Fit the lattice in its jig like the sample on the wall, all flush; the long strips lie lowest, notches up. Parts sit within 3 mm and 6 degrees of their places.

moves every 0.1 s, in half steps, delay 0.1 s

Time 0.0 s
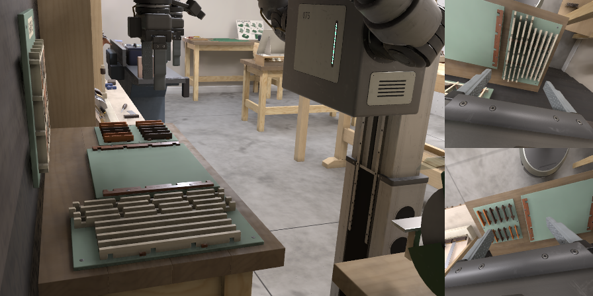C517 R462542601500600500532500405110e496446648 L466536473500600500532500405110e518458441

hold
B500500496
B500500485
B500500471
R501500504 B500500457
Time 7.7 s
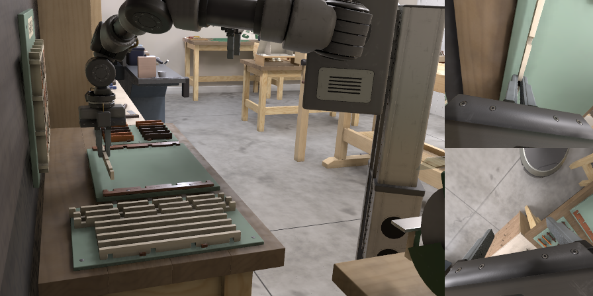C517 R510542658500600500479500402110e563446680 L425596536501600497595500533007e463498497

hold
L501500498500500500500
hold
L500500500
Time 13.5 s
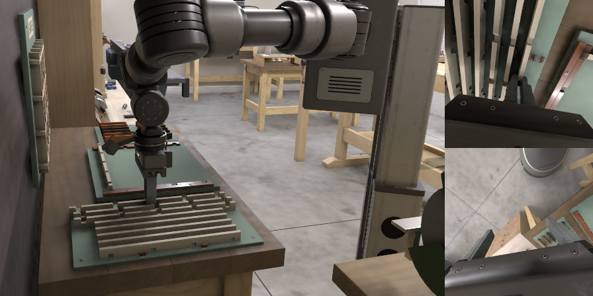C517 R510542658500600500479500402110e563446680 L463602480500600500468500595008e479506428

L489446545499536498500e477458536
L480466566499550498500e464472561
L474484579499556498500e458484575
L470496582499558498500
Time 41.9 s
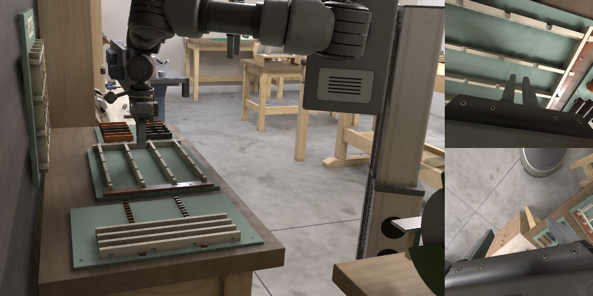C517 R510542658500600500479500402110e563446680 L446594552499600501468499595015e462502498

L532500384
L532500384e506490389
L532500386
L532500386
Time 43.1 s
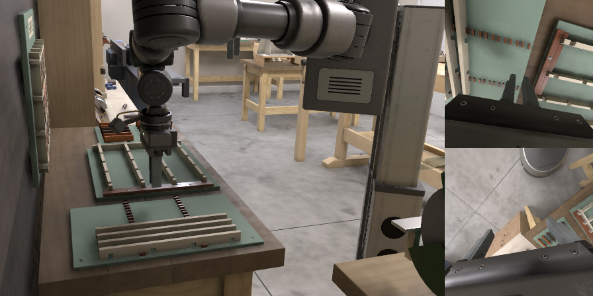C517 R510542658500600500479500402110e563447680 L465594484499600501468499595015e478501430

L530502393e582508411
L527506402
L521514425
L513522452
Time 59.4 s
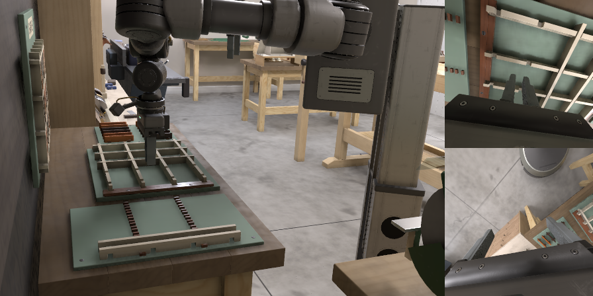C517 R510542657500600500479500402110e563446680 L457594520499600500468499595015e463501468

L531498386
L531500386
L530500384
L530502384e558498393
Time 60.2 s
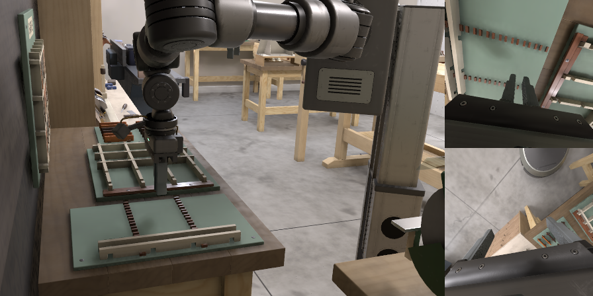C517 R510542658500600500479500402110e563447680 L469594475500600500468500595015e482501424

L528500385
L528502391
L525506403
L521514425
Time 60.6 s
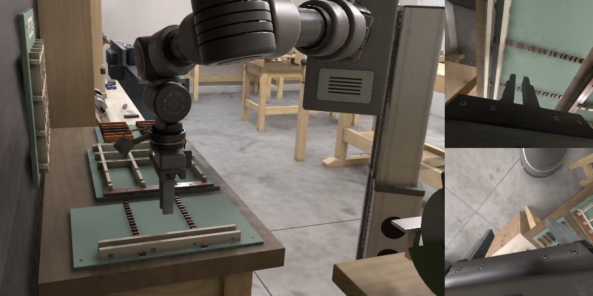C517 R510542658500600500479500402110e563447680 L475595453500600501469499595015e501503406

L512520450
L507520475
L502512491
hold
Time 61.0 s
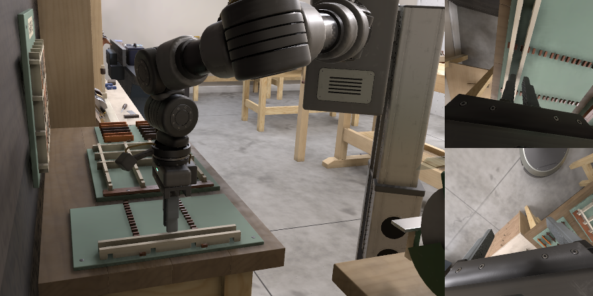C517 R510542658500600500479500402110e563447680 L477598443500600500469500595015e511506400

hold
hold
hold
L500518500
L498534501
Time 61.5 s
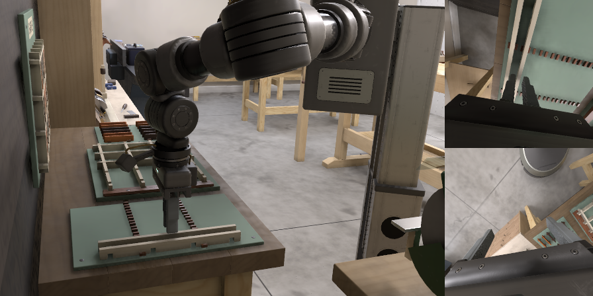C517 R510542658500600500479500402110e563447680 L477598444500600500468500595015e511507400

L499534498
L498518501
L500506500
hold
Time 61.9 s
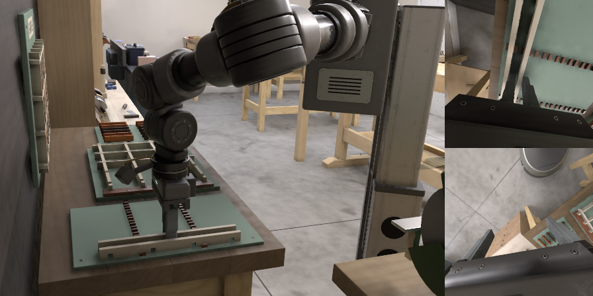C517 R510542658500600500479500402110e563447680 L477604444500600500468500595015e510508400

hold
L500500500500500500485
hold
hold
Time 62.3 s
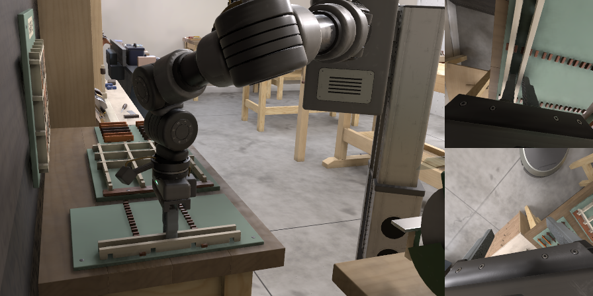C517 R510542658500600500479500402110e563447680 L477604443500600500468500595015e510508400

hold
L500496500
L500476500
L500454506
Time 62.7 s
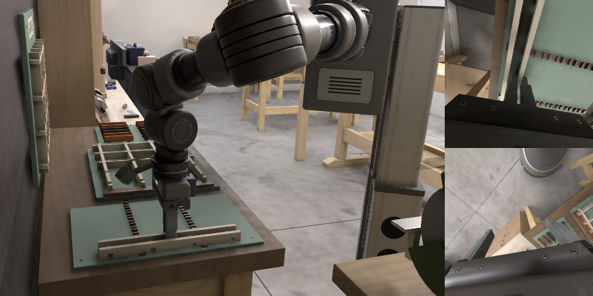C517 R510542658500600500479500402110e563447680 L477603443500600500468500595007e510508400

Re500498500 L493444533e479474513
L486452563
L477470590
L473488606
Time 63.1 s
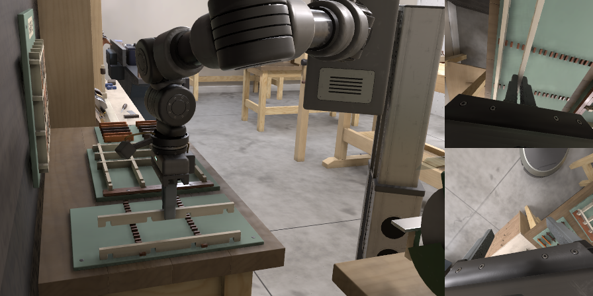C517 R510542657500600500479500402110e563446680 L475594451500600500468500595007e507504402

L473498611
L473500611e406486591
L475500610e414484595
L475500610
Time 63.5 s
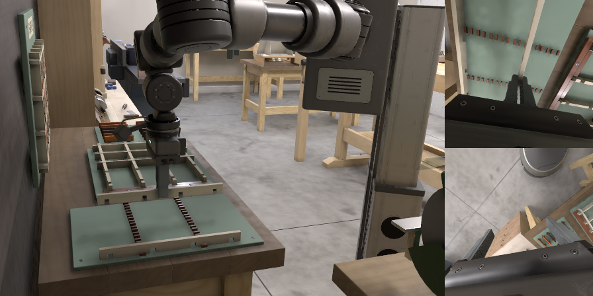C517 R510542658500600500479500402110e563446680 L470593473500600500468500595007e488501418

L475498610
L473498611
L473500611
L475500610
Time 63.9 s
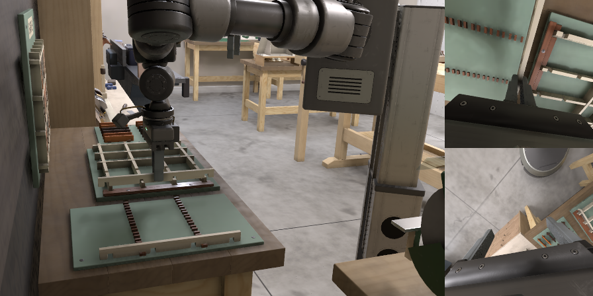C517 R510542658500600500479500402110e563446679 L464593495500600500468500595007e473499438

L475500610e459496606
L474500608
L477502597
L481508581
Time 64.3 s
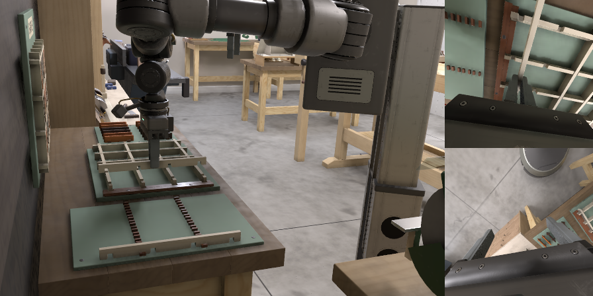C517 R510542658500600500479500402110e563446680 L459593517500600500468500595007e465499459

L486516557
L491522534
L496516514
hold
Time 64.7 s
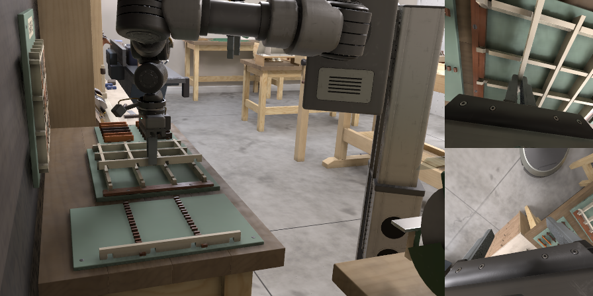C517 R510542658500600500479500402110e563446680 L457596527500600500468500595007e462502472

hold
hold
L500504500
L500508500
L502514499
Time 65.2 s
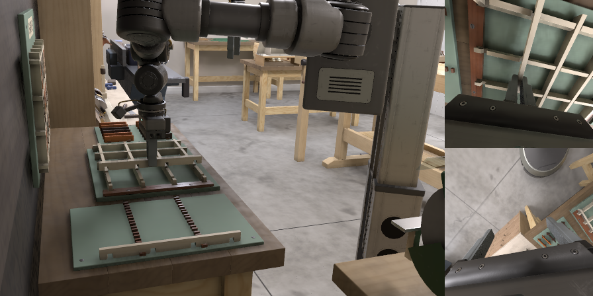C517 R510542658500600500479500402110e563446680 L457597527500600500468500595007e462503472

L501516498
L499518498
L500518500
L500518500
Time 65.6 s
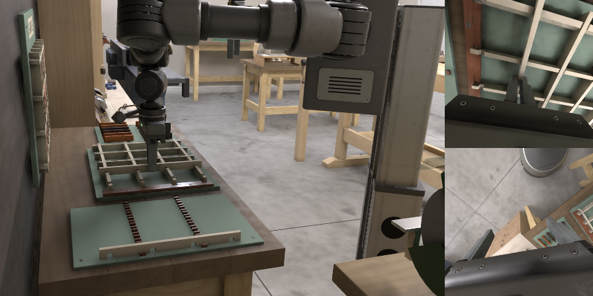C517 R510542658500600500479500402110e563446680 L457601527500600500468500595007e462505473

L500516500501500502500
hold
hold
hold
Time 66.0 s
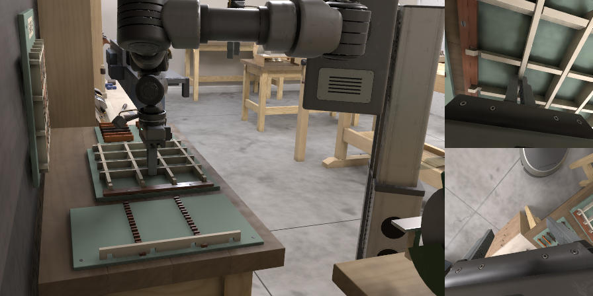C517 R510542658500600500479500402110e563446680 L457603527499600500468500595007e462507473

L500502500498500501510
L500502500498500501508
hold
hold
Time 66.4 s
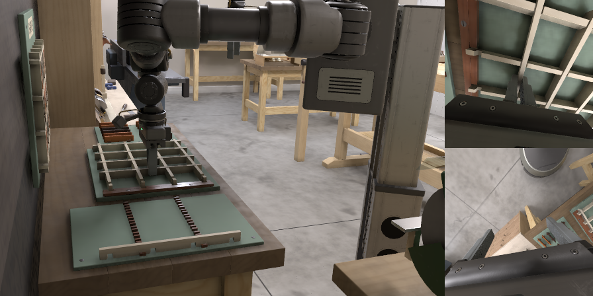C517 R510542658500600500479500402110e563446680 L457603527500600500468500595015e462507473

hold
hold
L501486498
L501462498
L507450475
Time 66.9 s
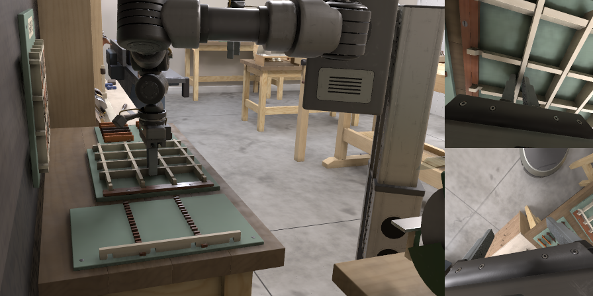C517 R510542658500600500479500402110e563446680 L457602527499600500468500595015e462507473

L515456439e512462436
L524476407e519474404
L527490389e528486391
L527498383e536496389
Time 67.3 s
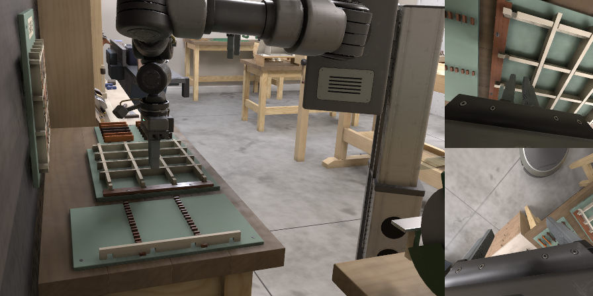C517 R510542658500600500479500402110e563446680 L460594514499600500468500595015e464500462

L528500385e543502387
L531500386499500498500e551502386
L531500386e559500390
L529500387
